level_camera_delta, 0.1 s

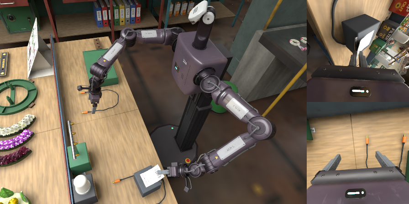R -296 1052 828, -25 97 -9, -35 0 94, 110. L 142 1087 420, -79 60 15, -61 -72 -32, 7. Base. Camera 1187, 7 76 64, 100 -9 0

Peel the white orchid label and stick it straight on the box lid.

R500500500 L501500500500500500493 B500500500
